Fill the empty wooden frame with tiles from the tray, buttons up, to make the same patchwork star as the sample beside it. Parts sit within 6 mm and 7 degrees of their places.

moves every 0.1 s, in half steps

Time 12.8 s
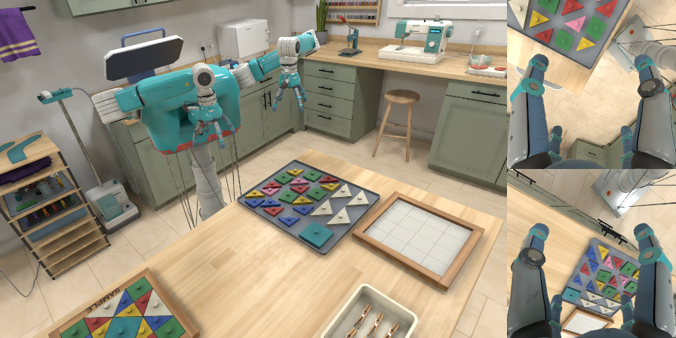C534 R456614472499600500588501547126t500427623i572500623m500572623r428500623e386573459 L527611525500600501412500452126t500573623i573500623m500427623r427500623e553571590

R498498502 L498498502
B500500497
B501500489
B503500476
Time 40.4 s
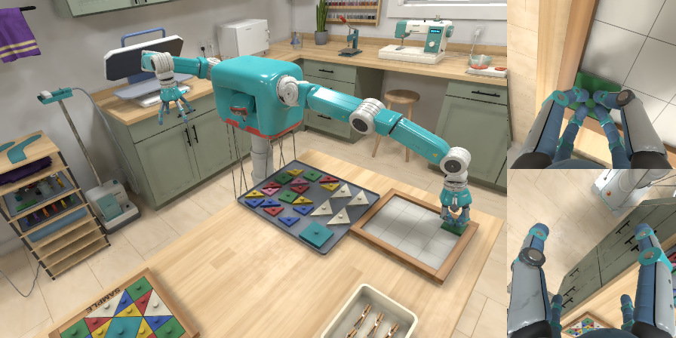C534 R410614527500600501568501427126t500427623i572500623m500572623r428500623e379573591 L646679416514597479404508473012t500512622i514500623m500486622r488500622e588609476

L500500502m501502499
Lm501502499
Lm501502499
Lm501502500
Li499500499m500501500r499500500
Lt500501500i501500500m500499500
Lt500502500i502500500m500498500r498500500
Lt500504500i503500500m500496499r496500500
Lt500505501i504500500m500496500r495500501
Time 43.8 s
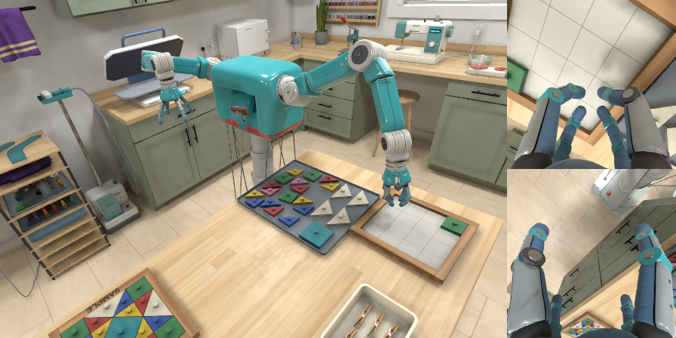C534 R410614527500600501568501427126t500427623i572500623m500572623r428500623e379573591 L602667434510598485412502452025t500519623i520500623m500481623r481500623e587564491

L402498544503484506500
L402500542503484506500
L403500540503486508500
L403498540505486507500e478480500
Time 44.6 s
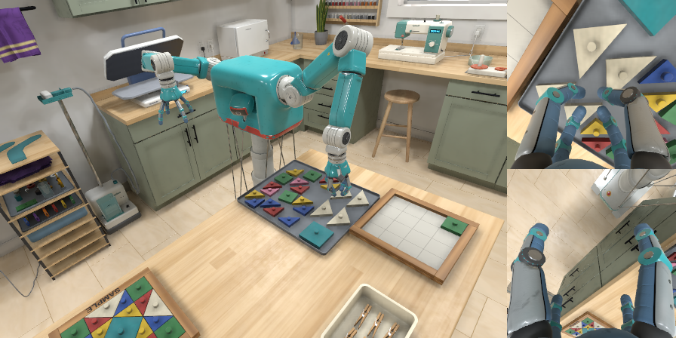C534 R410614527500600501568501427126t500427623i572500623m500572623r428500623e379573591 L558668453506599492425500434025t500519623i520500623m500481623r481500623e574553491

L403498540505486507500
L404498542505486507500
L404498542505484505500e492516477
L405500540505484505500e499528470
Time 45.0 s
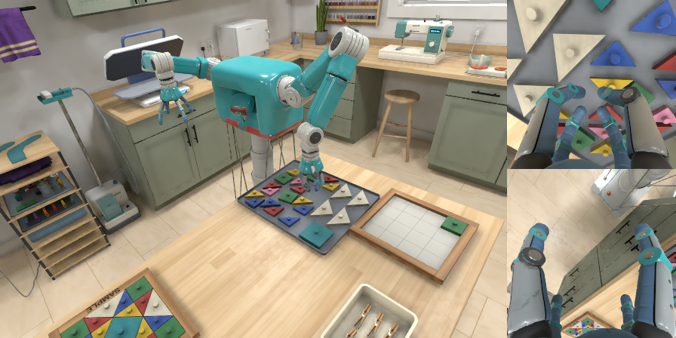C534 R410614527500600501568501427126t500427623i572500623m500572623r428500623e379573591 L537668462504600496432500427025t500519623i520500623m500481623r481500623e570554486

L411502537505486505500e500538465
L418506534505486505500e498544462
L435508527503486506500
L454510518503490504500
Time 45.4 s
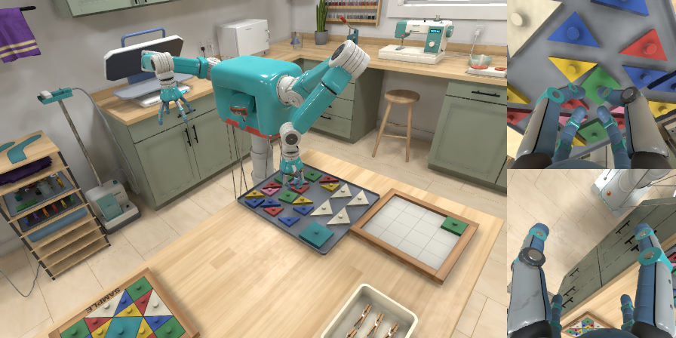C534 R410614527500600501568501427126t500427623i572500623m500572623r428500623e379573591 L521670469501600499440500420025t500519623i520500623m500481623r481500623e569562479

L473506510503494504500
hold
hold
hold
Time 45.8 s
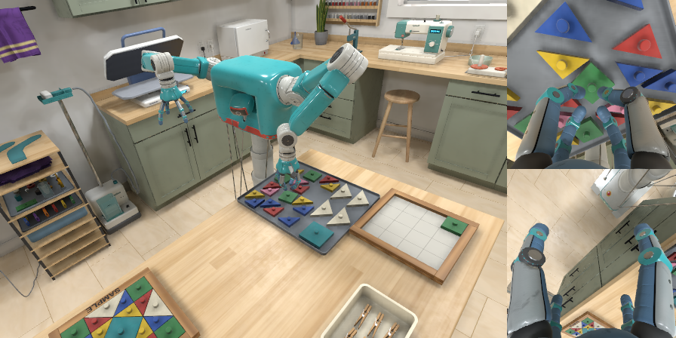C534 R410614527500600501568501427126t500427623i572500623m500572623r428500623e379573591 L518671470500600500441500419025t500519623i520500623m500481623r481500623e568564477

hold
hold
L500516502
L500532502
L500538502
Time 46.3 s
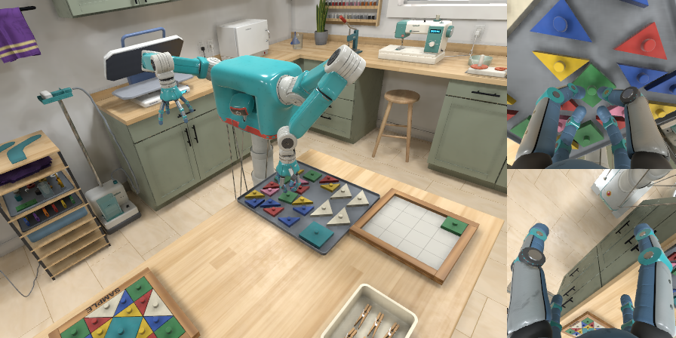C534 R410614527500600501568501427126t500427623i572500623m500572623r428500623e379573591 L518675470500600500441500419025t500519623i520500623m500481623r481500623e564565475

L500532500t500495500i496500500m500504500r504500500
L502524502i495500500m500505500r505500500
L502516502t500494500i495500500r505500500
L500508502t500495500i495500500m500505500r505500500
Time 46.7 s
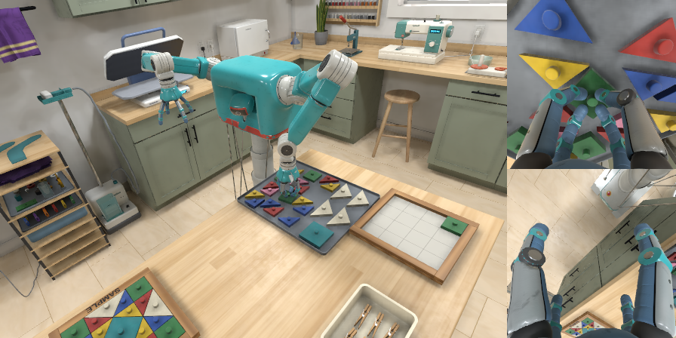C534 R410614527500600501568501427126t500427623i572500623m500572623r428500623e379573591 L518681470500600500441500419017t500515623i516500623m500485623r484500623e558567472

Lt500499500i498500500m500501500r502500500
L502498500t500495498i493500497m500507497r507500497
L502496500t500493496i490500495m500510495r510500495
L502486500
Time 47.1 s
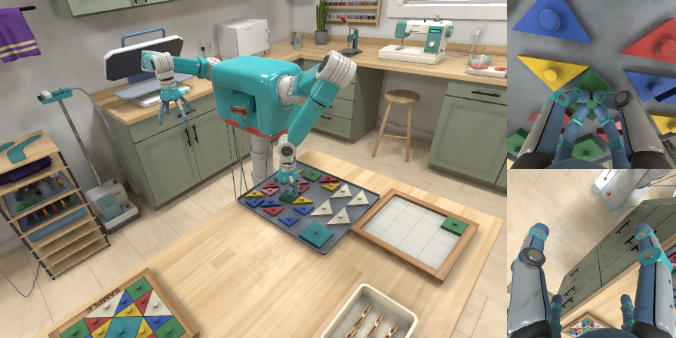C534 R410614527500600501568501427126t500427623i572500623m500572623r428500623e379573591 L518681470500600500441500419011t500512623i512500622m500487622r487500623e558567472

L500474500
L500462502
L504454499500500498500
L518454487498492498500
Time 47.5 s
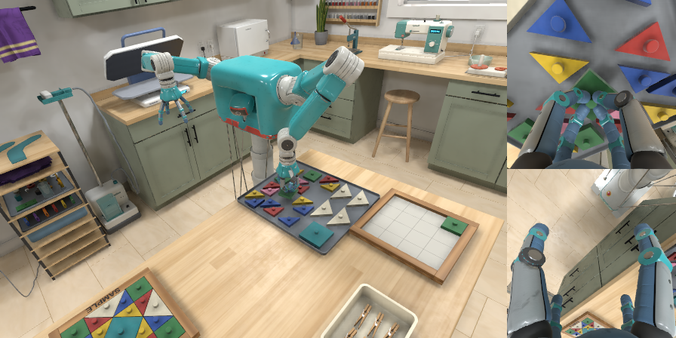C534 R410614527500600501568501427126t500427623i572500623m500572623r428500623e379573591 L518674469500600500441500419010t500511623i511500622m500488622r488500623e565565475

L534462472495482497500e551494526
L550472459495476495500e525476528
L564478445493472495500e505460532
L573484437491470495500
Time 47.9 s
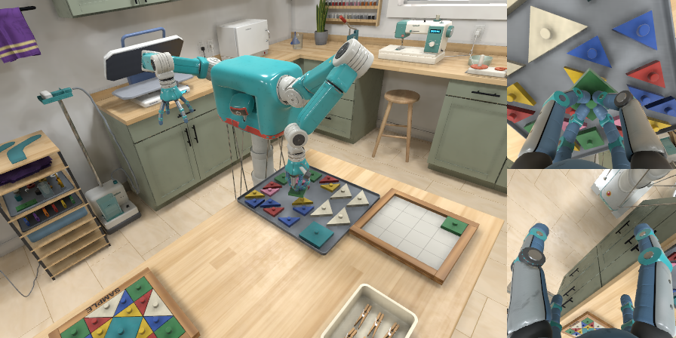C534 R410614527500600501568501427126t500427623i572500623m500572623r428500623e379573591 L529668460503600496456498410010t500511623i511500622m500488622r488500623e572561482

L580490432491470495500
L582496432491470495500
L582496432491470495500
L580494432489470498500
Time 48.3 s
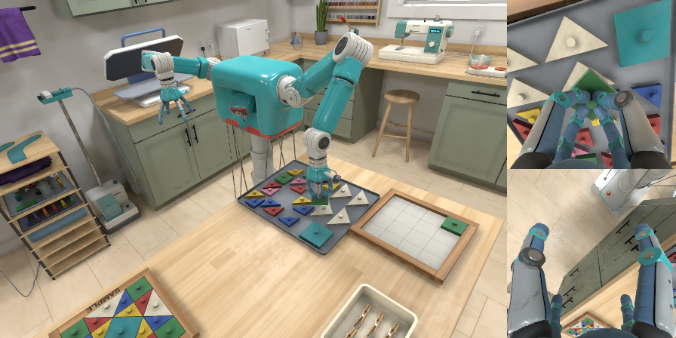C534 R410614527500600501568501427126t500427623i572500623m500572623r428500623e379573591 L546666445507599491478493403010t500511622i511500622m500488622r488500623e573558485

L578494435489470498500
L580496434489470498500
L580496432489470498500
L580496432489470498500
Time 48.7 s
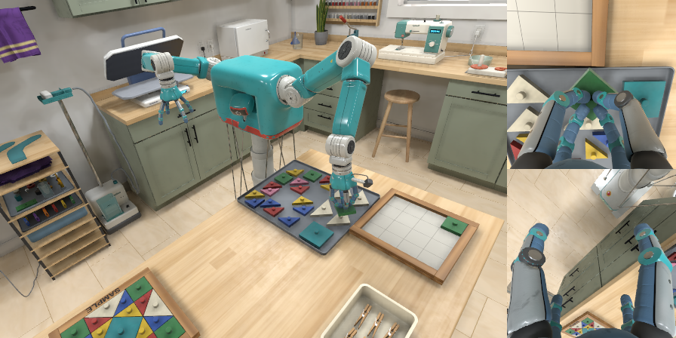C534 R410614527500600501568501427126t500427623i572500623m500572623r428500623e379573591 L563666430511598486501485401010t500511622i511500622m500488622r488500623e576561484

L580496434489470498500
L580494434488470498500
L580494434488470500500
L578496433488472500500
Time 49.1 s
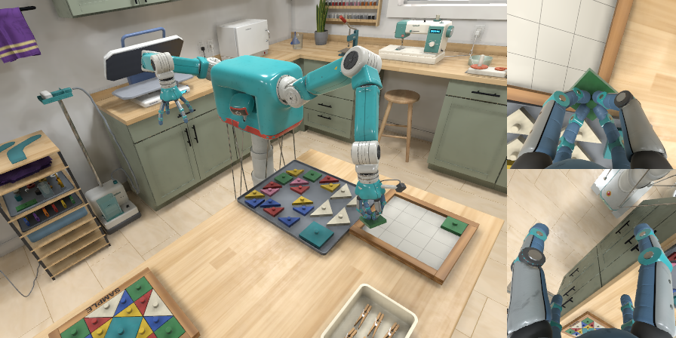C534 R410614527500600501568501427126t500427623i572500623m500572623r428500623e379573591 L581665414515597481524478405010t500511622i511500622m500488622r488500623e580569481

L578496433488472500500
L580498432488472500500
L578498433486472500500
L573504435484472501500
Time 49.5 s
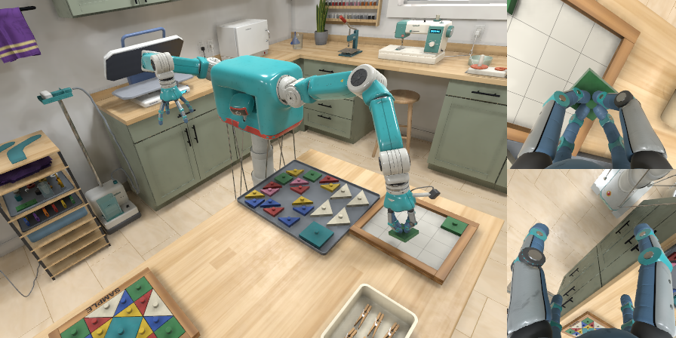C534 R410614527500600501568501427126t500427623i572500623m500572623r428500623e379573591 L598665399519595476543470415010t500511622i511500622m500488622r488500623e585583478

L566508443486472500500i493500497m499509496
L552514457488474502500t500494497i492500496m499510495r510500495
L536518470488478502500t500493496i490500495m499511494r511500494
L518520485m499512494r512500494
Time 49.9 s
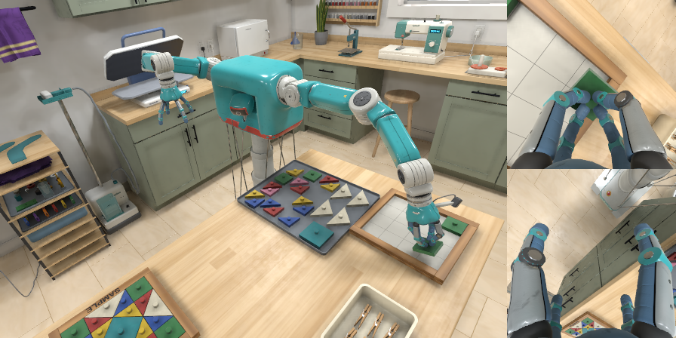C534 R410614527500600501568501427126t500427623i572500623m500572623r428500623e379573591 L610669389522593471560464428010t500511622i511500622m500488622r488500622e585600473

L506520497m499512494
L502510500m499512494
hold
hold
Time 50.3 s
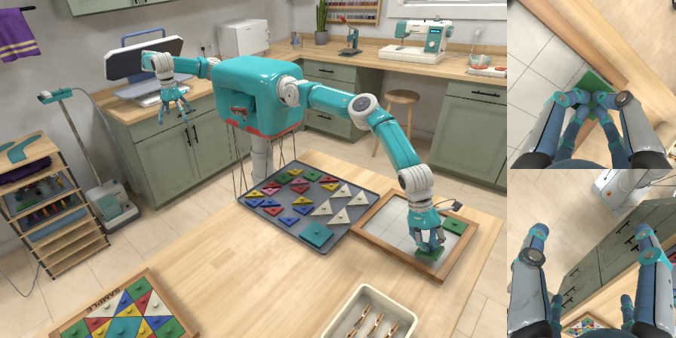C534 R410614527500600501568501427126t500427623i572500623m500572623r428500623e379573591 L610672388523593470560463429009t500511622i511500622m500488622r488500622e584603473

hold
hold
hold
L502496502
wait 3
L502500502t500495498i492500496m499509496r509500496
L506504501t500496498i494500497m499507497r507500497
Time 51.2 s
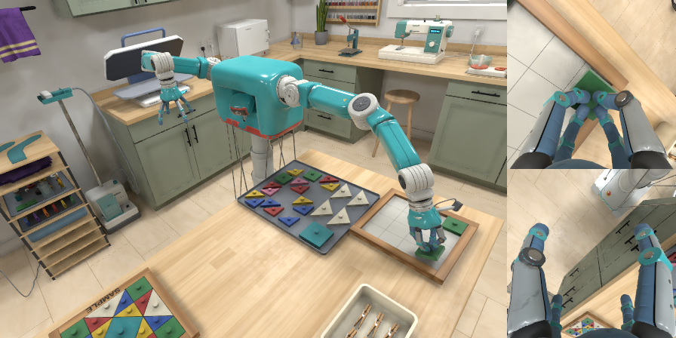C534 R410614527500600501568501427126t500427623i572500623m500572623r428500623e379573591 L611672389523593470560463429010t500511623i511500622m500488622r488500623e585603473

L506506501t500497499i496500498m499506497r506500497
L502506502t500497499i497500499m499505498r505500498
L500508502t500498499i497500499m499504498r504500498
L500510502i497500499m499504498
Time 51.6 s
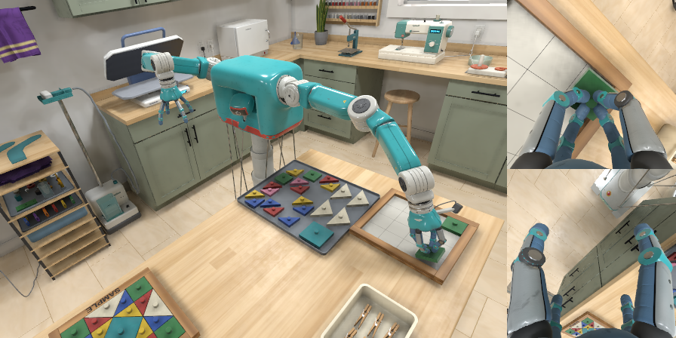C534 R410614527500600501568501427126t500427623i572500623m500572623r428500623e379573591 L611674389523593470560463429011t500512623i512500623m500488623r488500623e584605473

L502508500m499504498
L502506498i498500499m499503498r503500498
L500506498m499503499
L500506498t500498499m499503499
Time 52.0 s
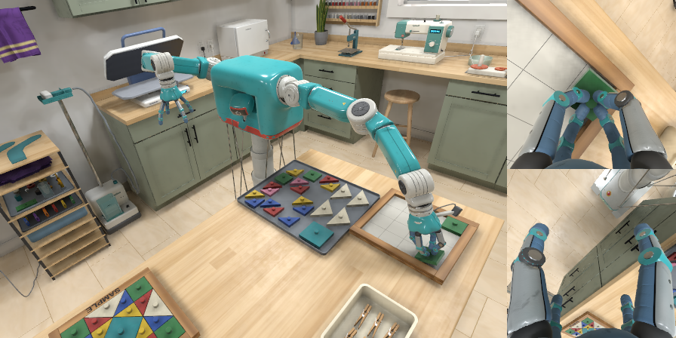C534 R410614527500600501568501427126t500427623i572500623m500572623r428500623e379573591 L611676388522593470560463429011t500512623i512500623m500487623r487500622e583607472

L502504498m499503499r503500499
L504502497m499504498
L504502497m499503498
L505502495
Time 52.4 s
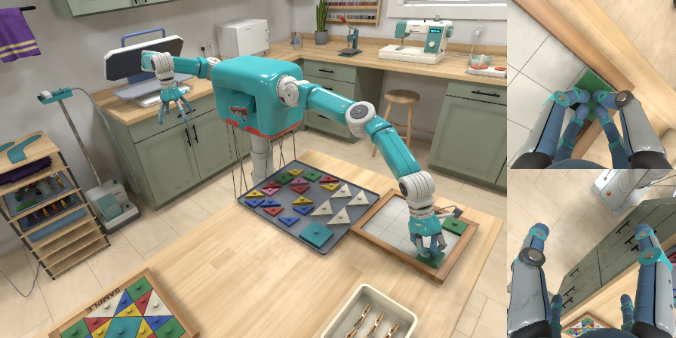C534 R410614527500600501568501427126t500427623i572500623m500572623r428500623e379573591 L612677387522593470560463429011t500512623i512500623m500487622r487500623e582609471

L504502497
L502504500
L502508500
L500510500m499502500
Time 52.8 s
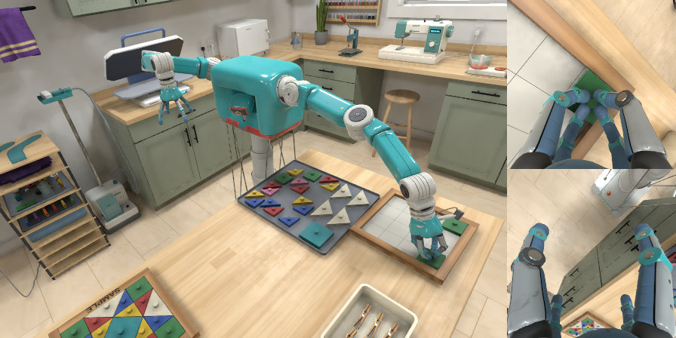C534 R410614527500600501568501427126t500427623i572500623m500572623r428500623e379573591 L612678387522593470560463429011t500513623i512500623m500488621r487500623e580612470

L500508502
Lm499499501
Li498501499m499498501
Li498501499m499498501r503501498
L500502500t500496498i498501499r503501498
Li498501499r503501498
Li498501499r503501499
L500498500i498501499r503501499
Li498501499r503502499
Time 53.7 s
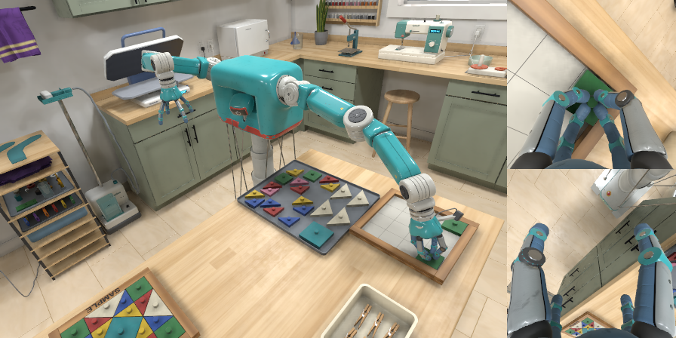C534 R410614527500600501568501427126t500427623i572500623m500572623r428500623e379573591 L612679387522593470560463429011t500513623i512500623m500489621r487500623e580612470

Lt500496498i498501499r503502499
Li498501499r503502499
Li498501499r503502499
Lt500496498i498501499r503502498
Li498501499r503502498
Li498501499r503502499
Lt500497499i498501499m500499501r502501499
L500500502t500499500i499500500m500500501r501500500
L500502502t500501500i501500500m500499500r499500500
Lt500502500i503500500m500497500r498500500
Lt500503499i504500500m500495500r496500500
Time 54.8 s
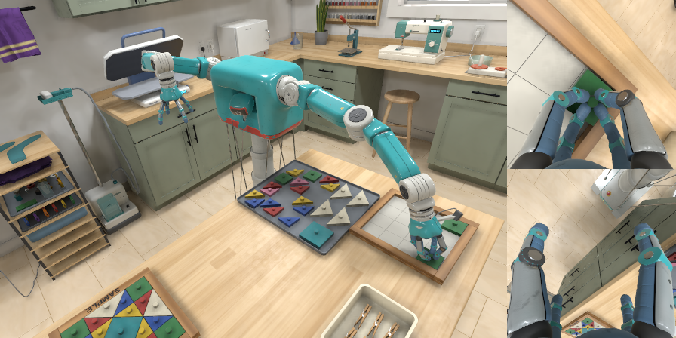C534 R410614527500600501568501427126t500427623i572500623m500572623r428500623e379573591 L612679387522593470560463429012t500515624i513500623m500489621r486500623e580612470

Lt500505499i506500500m500493501r495500500
Li507500500m500490502r494500500
Lt500503500i507500501m500488504r494500501
Li504500500m500487504r497500500
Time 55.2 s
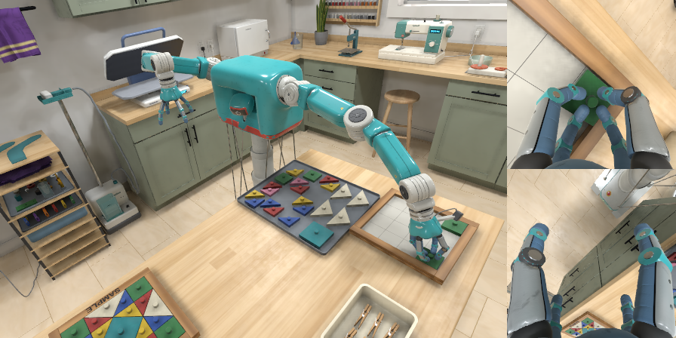C534 R410614527500600501568501427126t500427623i572500623m500572623r428500623e379573591 L612679387522593470560463429020t500520623i519500623m500486620r481500623e580612470

Li501500501m500486505
L500500500i499500500m500485505
L500496500m500485505
L500492502i499500500m500485505
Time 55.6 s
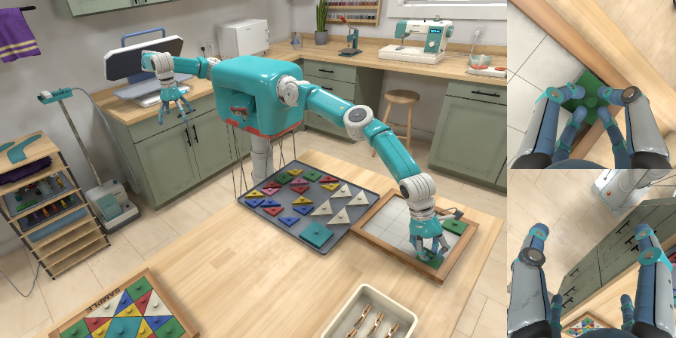C534 R410614527500600501568501427126t500427623i572500623m500572623r428500623e379573591 L612678387522593470560463429025t500520623i520500623m500482621r480500623e580612470

L500484502m500486505
L502474502m500488504
L502470502m500493502
L502470502m500506499
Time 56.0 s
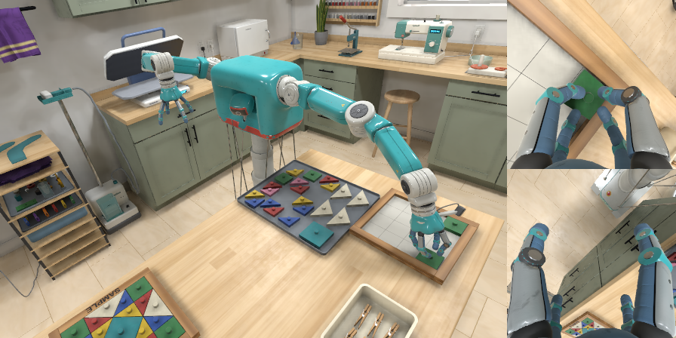C534 R410614527500600501568501427126t500427623i572500623m500572623r428500623e379573591 L612674387522593470560463429038t500520623i520500623m500468626r480500623e582608471

L500482502m500511497
L500492500m500511497
hold
hold
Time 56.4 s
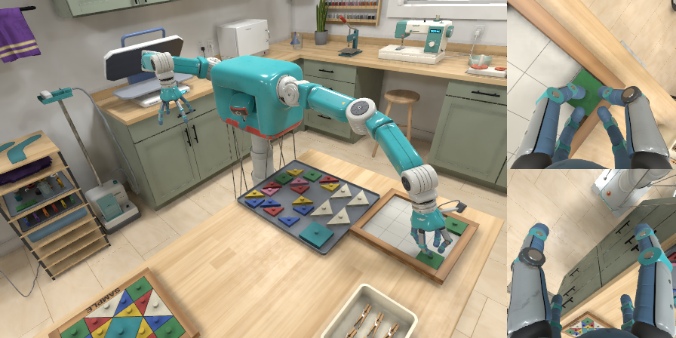C534 R410614527500600501568501427126t500427623i572500623m500572623r428500623e379573591 L612672387522593470560463429028t500520623i520500623m500479623r480500623e582607471

L502496500501510496500t500497500i497500500m500504500r503500501
L502494502503520491500t500497499i496500499m500504499r503500499
L502494502504528489500t500498500i498500500m500503500r502500500
L500494502506532487500t500498500i497500499m500504499r503500499
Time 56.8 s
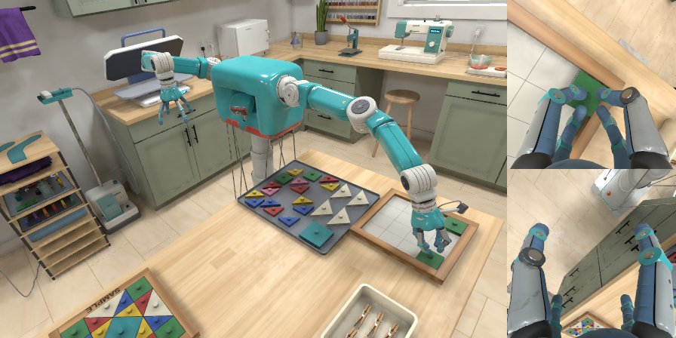C534 R410614527500600501568501427126t500427623i572500623m500572623r428500623e379573591 L612671387523592469548461421022t500518623i517500623m500482623r482500622e583605472

L500492500506532487500t500498499m500503499
L502490500508532487500t500500501i500500501m500500501r500500501
L502492502508532487500t500501501i501500501m500499501
L500492502508532487500t500501501
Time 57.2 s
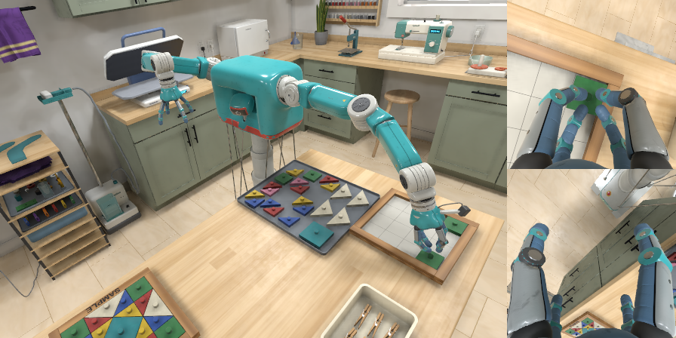C534 R410614527500600501568501427126t500427623i572500623m500572623r428500623e379573591 L613670387525591468523462410020t500517623i517500623m500483623r483500623e584604472

L500492502510532488500
L502492500512532488500
L500494500510528488500
L500496500509522490500
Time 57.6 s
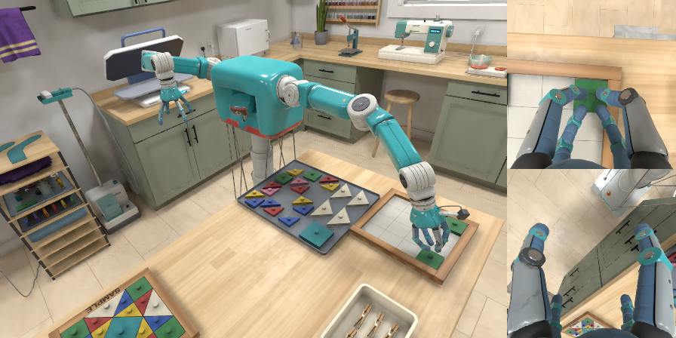C534 R410614527500600501568501427126t500427623i572500623m500572623r428500623e379573591 L612669387526591469497469405020t500517624i517500623m500483624r482500624e584603472

L502496502505512495500
hold
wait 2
L500500500
L500504500
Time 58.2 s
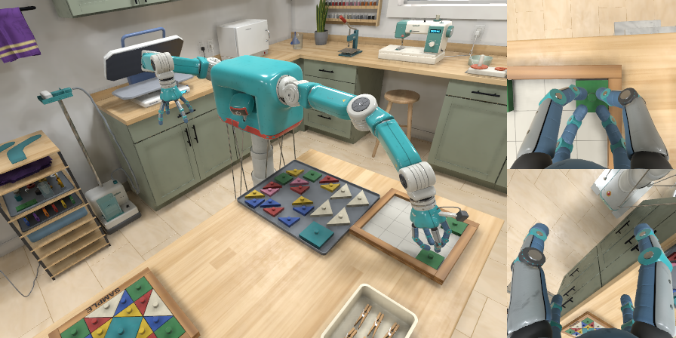C534 R410614527500600501568501427126t500427623i572500623m500572623r428500623e379573591 L613669387527591470492471405020t500517624i517500623m500483624r482500624e583604472

L500508502
L500510502
L500510502
L500508500
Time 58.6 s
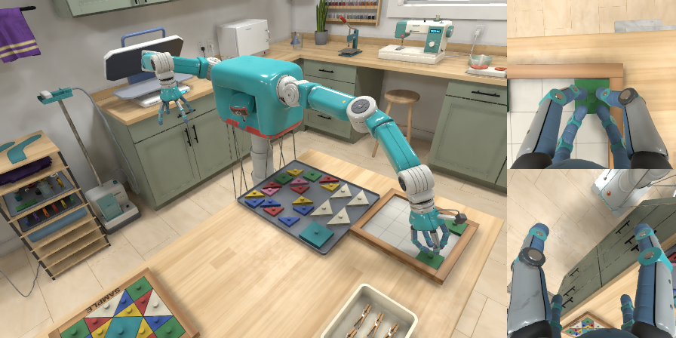C534 R410614527500600501568501427126t500427623i572500623m500572623r428500623e379573591 L612671387527591470492471405020t500517624i517500623m500483624r482500624e583605472

L500508500
L500510500
L500510500
L500508502
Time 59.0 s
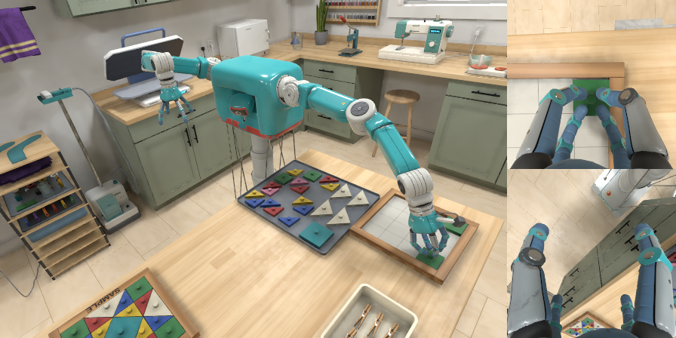C534 R410614527500600501568501427126t500427623i572500623m500572623r428500623e379573591 L612674387527592470492471405020t500517624i517500623m500483624r482500624e582607471

L500508502
L502508502
L502508500
L500508500
